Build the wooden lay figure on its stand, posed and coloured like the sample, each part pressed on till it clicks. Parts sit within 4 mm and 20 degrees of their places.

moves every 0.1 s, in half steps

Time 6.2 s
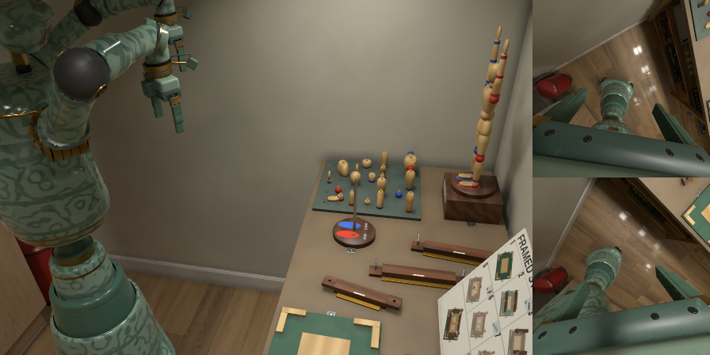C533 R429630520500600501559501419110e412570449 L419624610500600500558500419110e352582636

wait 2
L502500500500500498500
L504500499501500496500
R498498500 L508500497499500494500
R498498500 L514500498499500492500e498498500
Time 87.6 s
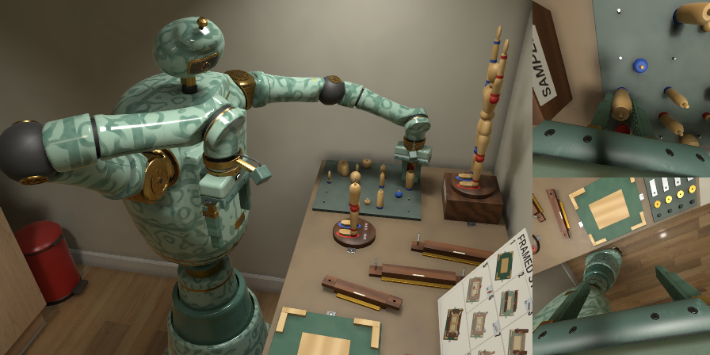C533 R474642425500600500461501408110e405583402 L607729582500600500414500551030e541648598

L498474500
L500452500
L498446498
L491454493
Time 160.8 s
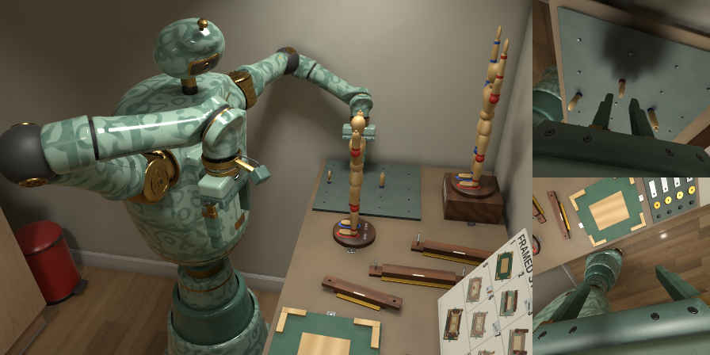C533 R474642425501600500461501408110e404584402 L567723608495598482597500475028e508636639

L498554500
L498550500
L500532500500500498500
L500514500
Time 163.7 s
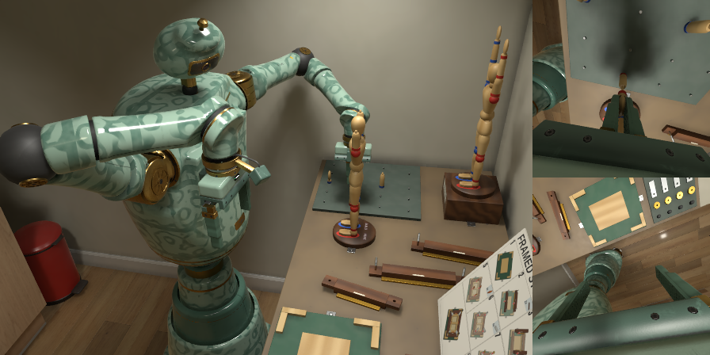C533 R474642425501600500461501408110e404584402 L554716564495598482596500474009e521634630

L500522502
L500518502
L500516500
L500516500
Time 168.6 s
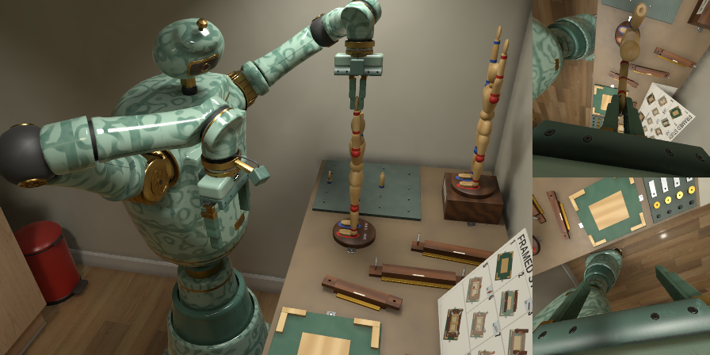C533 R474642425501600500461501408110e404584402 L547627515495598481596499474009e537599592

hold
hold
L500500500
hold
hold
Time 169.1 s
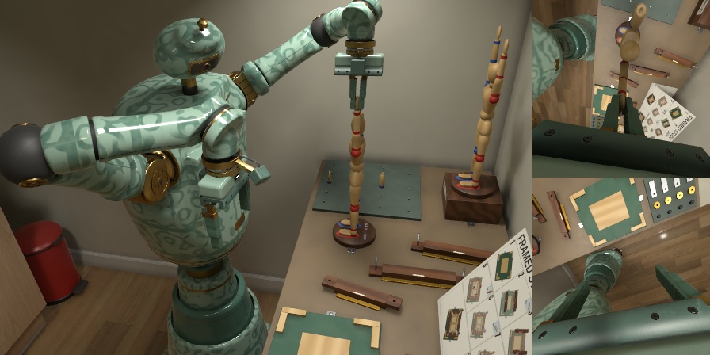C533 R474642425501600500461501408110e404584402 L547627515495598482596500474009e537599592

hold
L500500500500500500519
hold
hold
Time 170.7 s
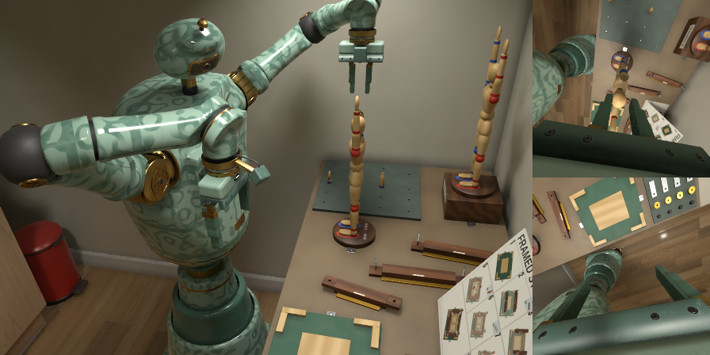C533 R474642425501600500461501408110e404584402 L553630544497599488596500474028e529602611

L501584581510498497500
L498588574510498499500
L496590570510500499500
L493592566510500497500
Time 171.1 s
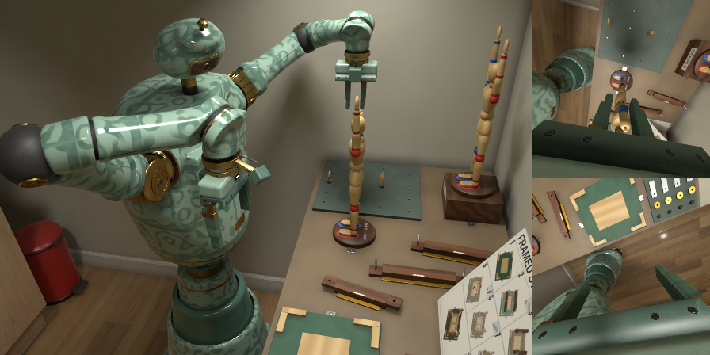C533 R474642425501600500461501408110e404584402 L553649560498600494597500474028e524613624

L491596563510500497500
L489596561510500497500
L490596559510500497500
L490598557510500497500
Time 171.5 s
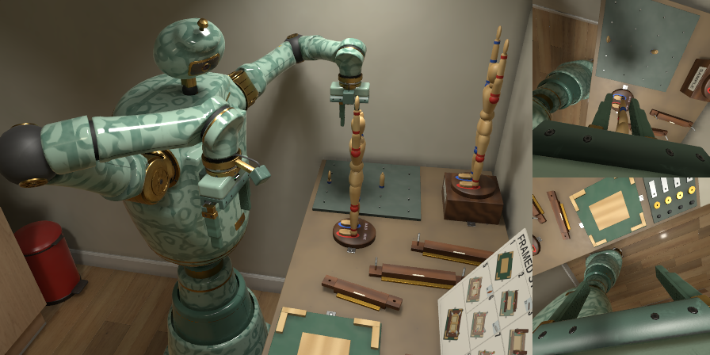C533 R474642425501600500461501408110e404584402 L552669572500600501597500474028e517623633

L488598557508500497500
L486598557508498497500
L486596557510498497500
L484598554510500497500
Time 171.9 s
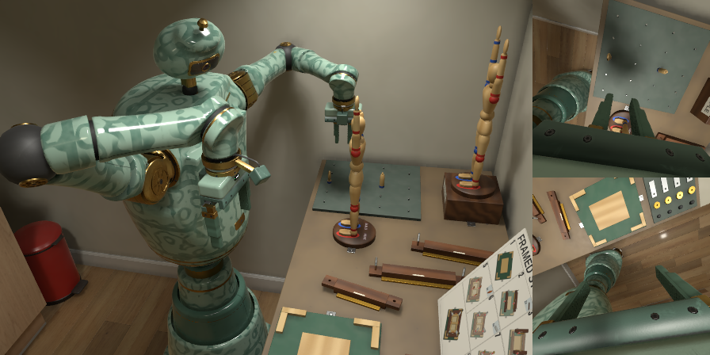C533 R474642425501600500461501408110e404584402 L549690584502600508597500475028e508632639

L484598554508500497500
L482596554508500497500
L478596554510500497500
L474596553510500497500
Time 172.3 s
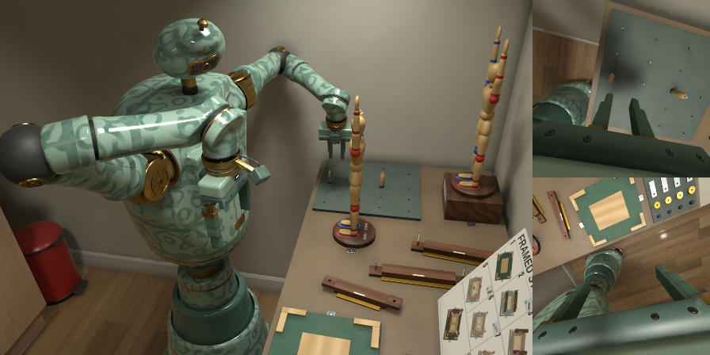C533 R474642425501600500461501408110e404584402 L545710595503599515597501475028e502636643

L472584545508498497500
L471564532506500497500
L479538517
L491514507
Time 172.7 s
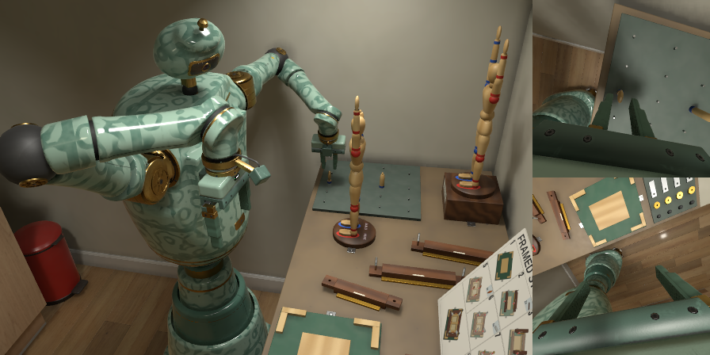C533 R474642425501600500461501408110e404584402 L540722601505598518597500475028e499637644

hold
hold
L502524502
L502550502
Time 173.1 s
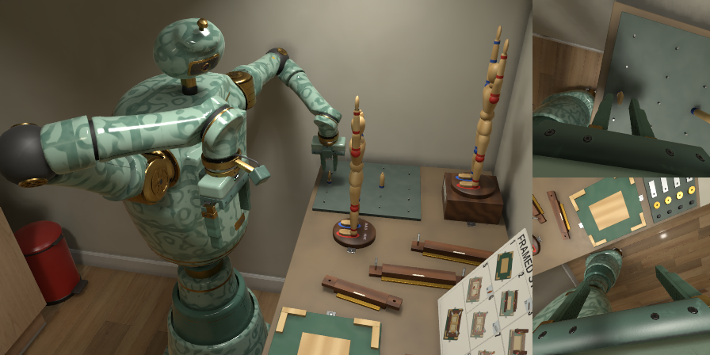C533 R474642425501600500461501408110e404584402 L541725601505598518597500475028e500637643

L500558500502502500500
L500548500
L500528500
hold
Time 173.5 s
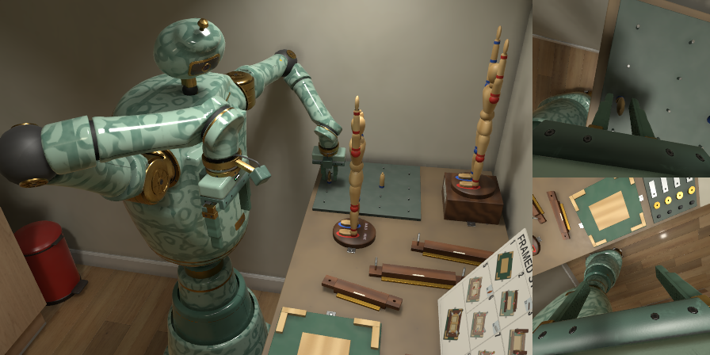C533 R474642425501600500461501408110e404584402 L541734601505598519596501474028e506638640

hold
hold
L500498500500500500472
hold
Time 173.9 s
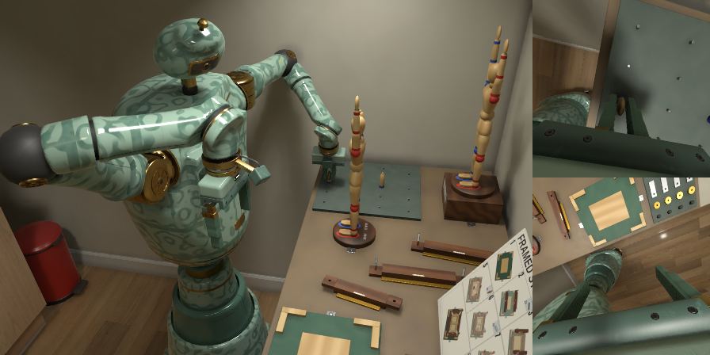C533 R474642425501600500461501408110e404584402 L541734601505598519596500474017e506638640

hold
hold
L500496500
L502480498
L510460497
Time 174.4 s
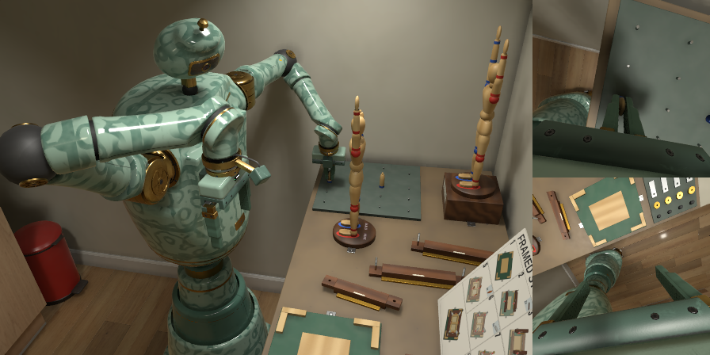C533 R474642425501600500461501408110e404584402 L541732601505598519597501474009e505638641

L536448491
L559444484
L580450479500500500500
L590458476
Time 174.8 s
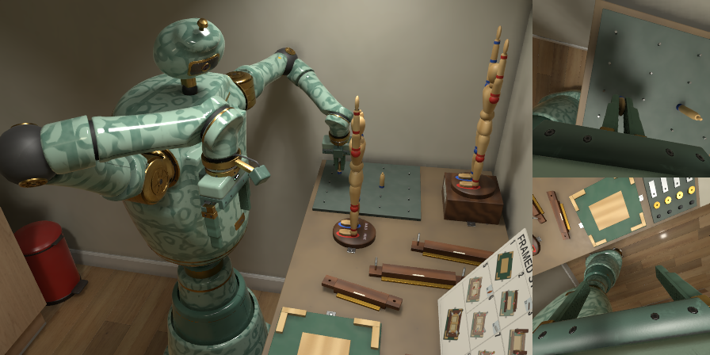C533 R474642425501600500461501408110e404584402 L552722598504598519597501474009e508636639

L595466473
L597474473
L599482471498502498500
L597490473
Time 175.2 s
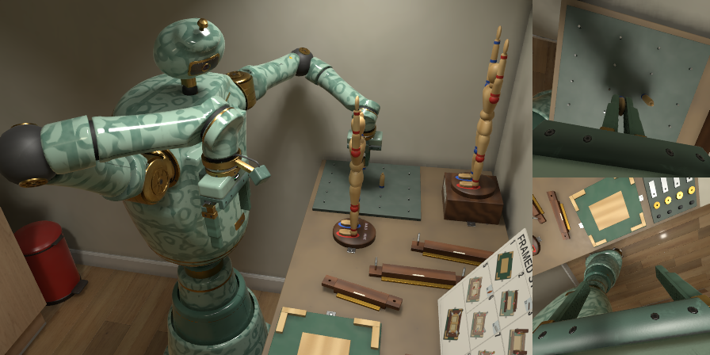C533 R474642425501600500461501408110e404584402 L572716592504598519596501474009e521635630

L582496477
L563498482
L534500491
L510500499
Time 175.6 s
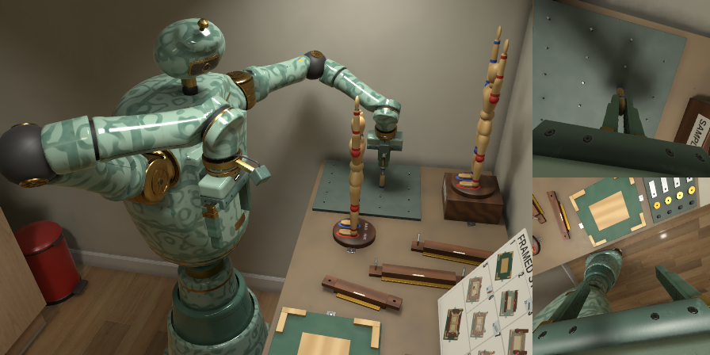C533 R474642425501600500461501408110e404584402 L585716588505598518596500473009e530635621

L500500502
hold
hold
L498508502
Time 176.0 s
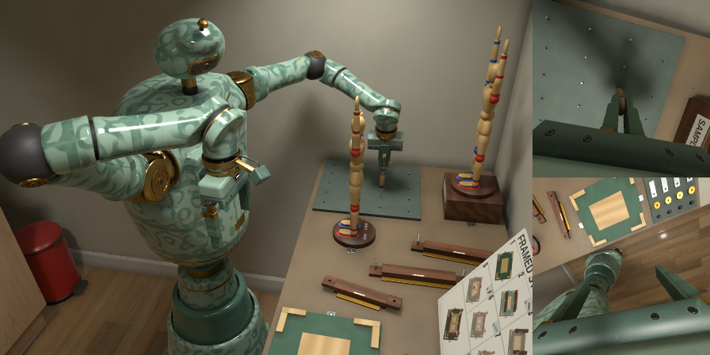C533 R474642425501600500461501408110e404584402 L585716588505598518596500473009e530635621

L497518504500500498500
L497522504
L500518502
L500516500
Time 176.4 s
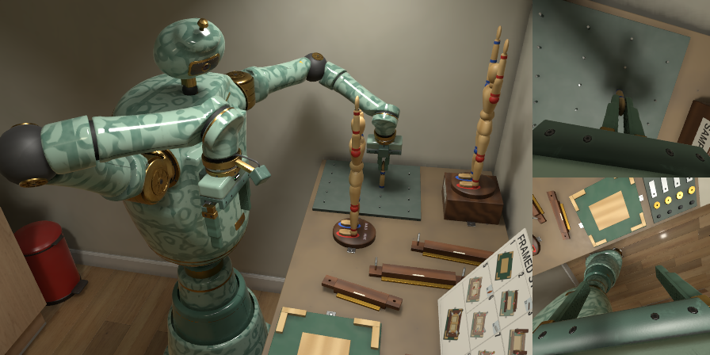C533 R474642425501600500461501408110e404584402 L585720589506598518596499473009e530636621

L500516500
L500514500
L500514500
hold
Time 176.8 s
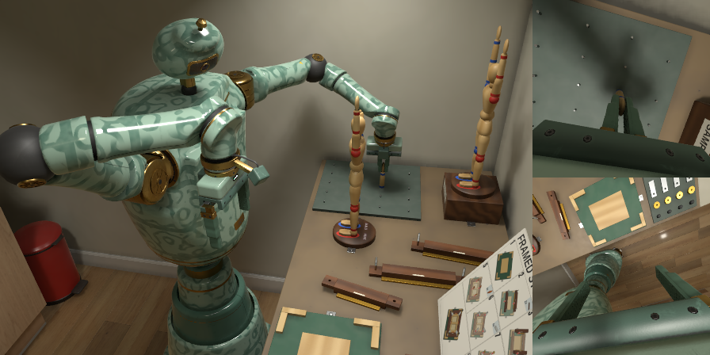C533 R474642425502600500461501408110e404584402 L585721589506598519596499473009e530637620

L500514502
L499514504500500500500
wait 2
L498488502
L496458497
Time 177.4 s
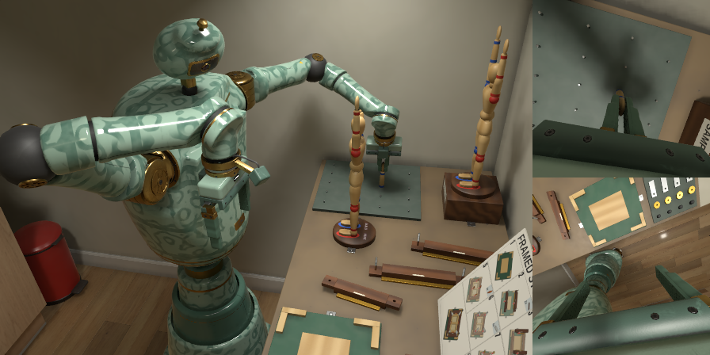C533 R474642425501600500461501408110e404584402 L585719589506598519596499473009e530637621

L494420487
L485398476
L480390467
L481392465
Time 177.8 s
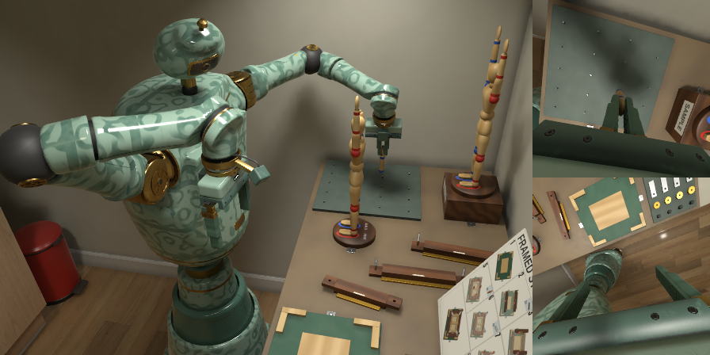C533 R474642425501600500461501408110e404584402 L582699583507598519596498473009e528630623

L481392463
L479394461
L476394458500500502500
L475394460
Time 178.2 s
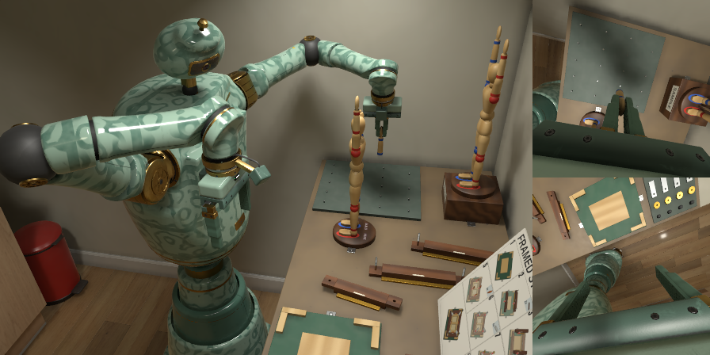C533 R474642425501600500461501408110e404584402 L578677576507598518596498473009e528623622

L477394460
L475394460
L473394460502500502500
L473396460
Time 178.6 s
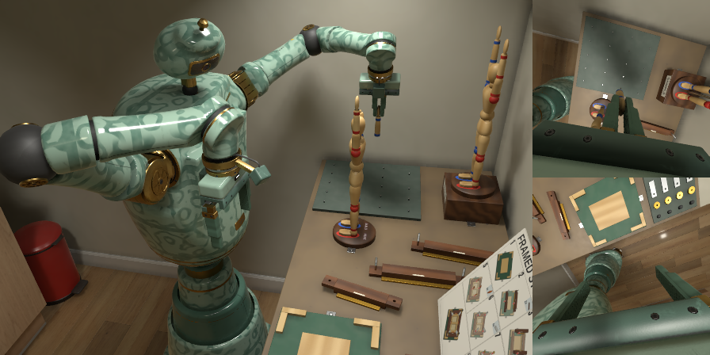C533 R474642425501600500461501408110e404584402 L573656568506598519596499473009e529613618

L473396460500500502500
L473396460
L469398459
L466402457
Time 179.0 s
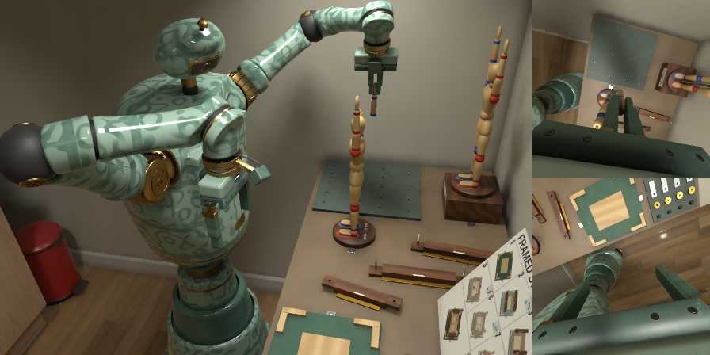C533 R474642425501600500461501408110e404584402 L567634559506598519596500474009e528600611

L459412450
L453428445
L453456445
L458482452
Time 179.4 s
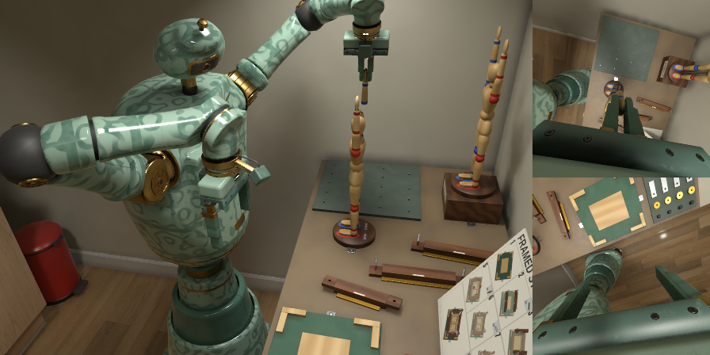C533 R474642425501600500461501408110e404584402 L557622548506598519596499474009e527590602

L476498472
hold
hold
hold
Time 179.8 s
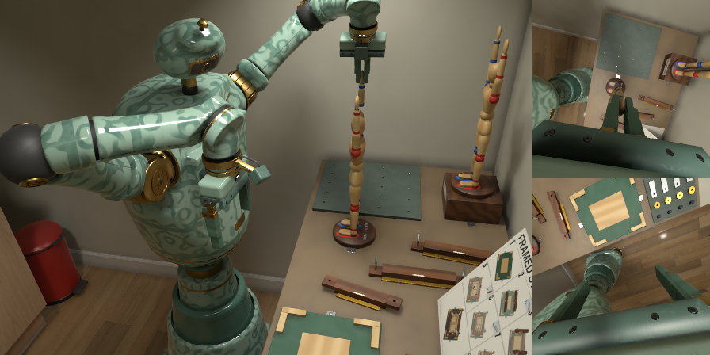C533 R474642425501600500461501408110e404584402 L555622546505598519596500474009e527589600

hold
L498508498500498500500
L498518500498498500500
L500520500
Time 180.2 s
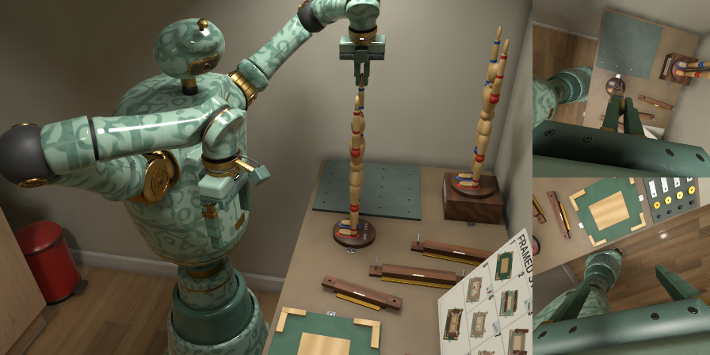C533 R474642425501600500461501408110e404584402 L555624546506598518597499474009e528590601

L500518502
L498518500
L498516500
L500514500
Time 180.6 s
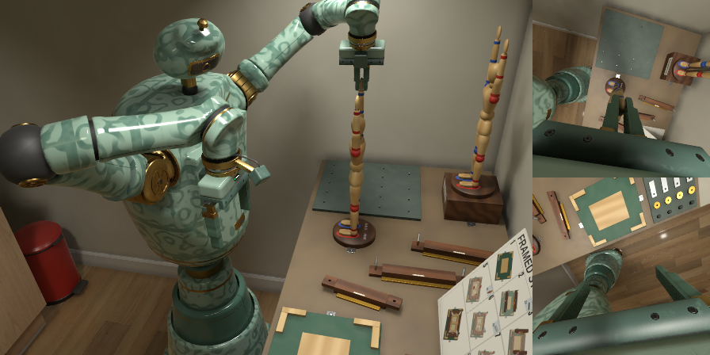C533 R474642425501600500461501408110e404584402 L555627546506598518597499475009e529593602

L500514500
L500510500
L502504500
L502502500
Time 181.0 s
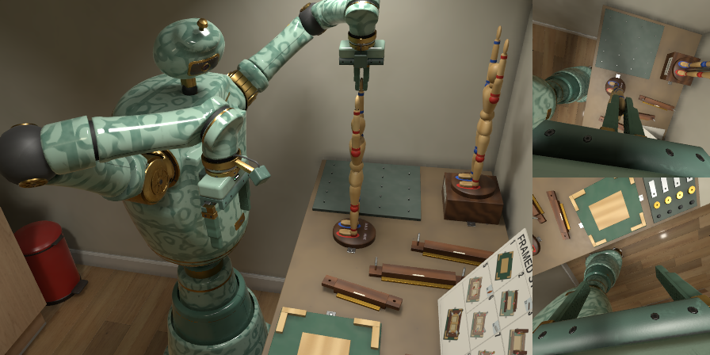C533 R474642425501600500461501408110e404584402 L555627546505598518597499475009e529593602

hold
hold
L500502500500500500540
L500502500500500500540
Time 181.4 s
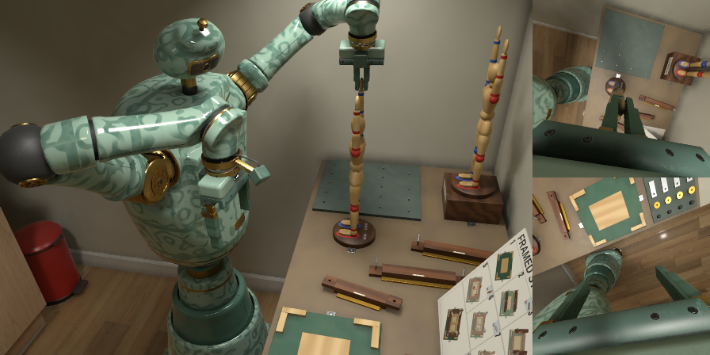C533 R474642425501600500461501408110e404584402 L555627546505598518597499474026e529593602

L500502500500500500540
L500500502500500500518
hold
hold
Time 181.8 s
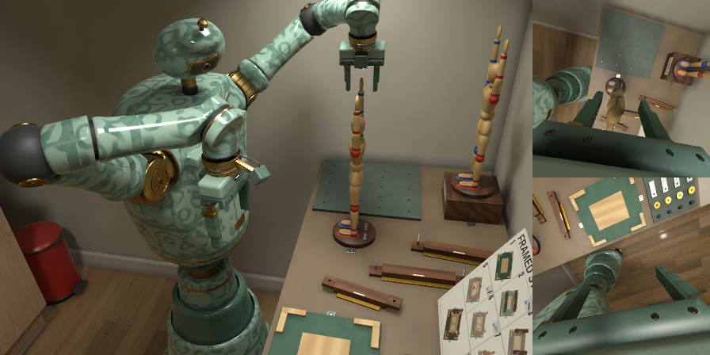C533 R474642425501600500461501408110e404584402 L555627546505598518597499474060e529593602

L500494500
L498476500
L496456499
L485444494496500499500
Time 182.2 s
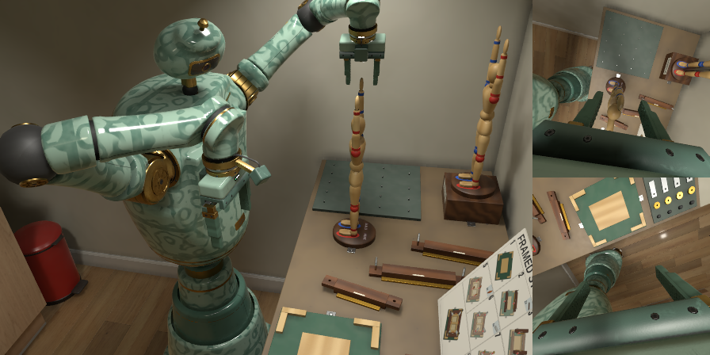C533 R474642425501600500461501408110e404584402 L555621546505598518597499475060e528590601

L467444487494500501500
L440450480492500503500
L419458473490500503500
L405470471489500505500e490490503
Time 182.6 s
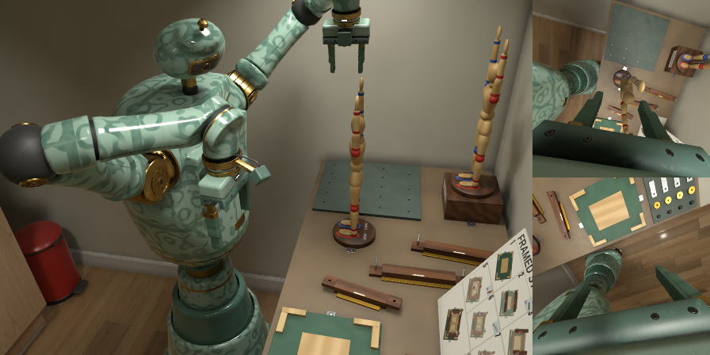C533 R474642425501600500461501408110e404584402 L542612541504599511597499475060e524585600

L401480470489500505500e494494501
L401488470487500504500e502502498
L403492470487500504500
L416496476489500505500
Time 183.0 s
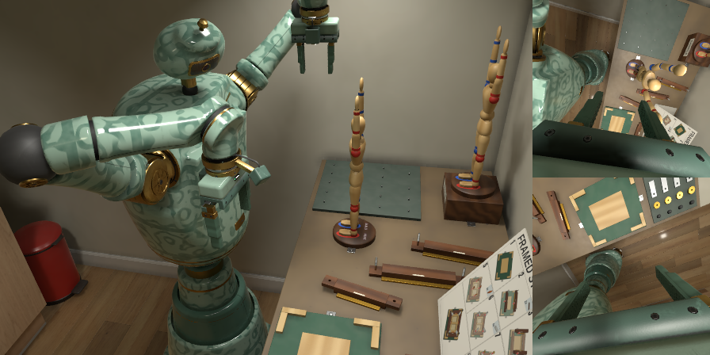C533 R474642425501600500461501408110e404584402 L522609535502600503597499474060e524585600

L436498483493500505500
L463500491
hold
hold
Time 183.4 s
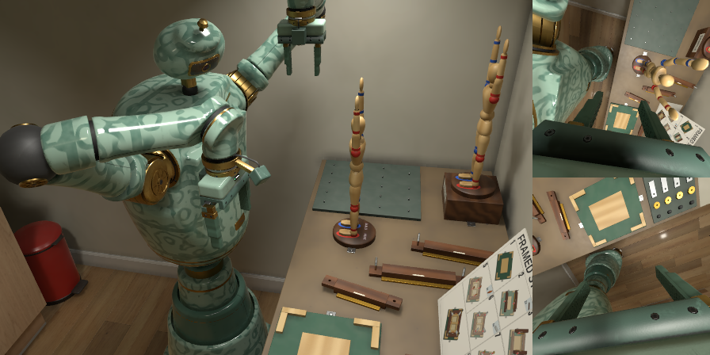C533 R474642425501600500461501408110e404584402 L516609533500600501597500474060e526586598

hold
hold
hold
hold
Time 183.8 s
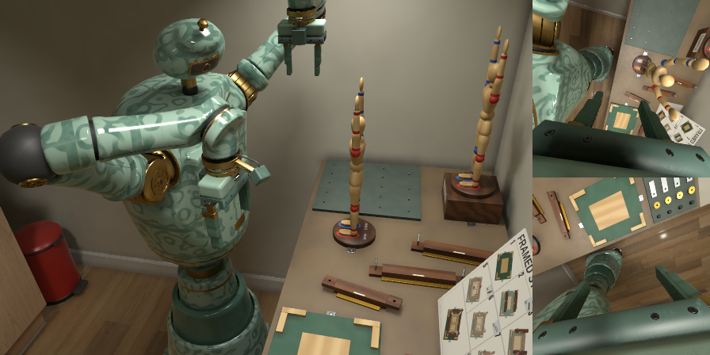C533 R474642425501600500461501408110e404584402 L516609533500600501597500474060e526586598

hold
hold
hold
hold
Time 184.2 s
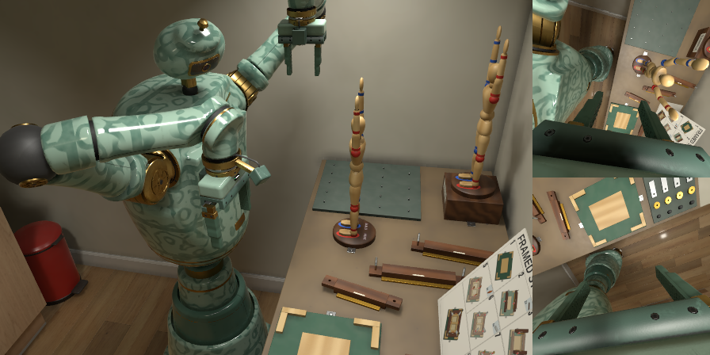C533 R474642425501600500461501408110e404584402 L516609533500600501597500474060e526586598

done
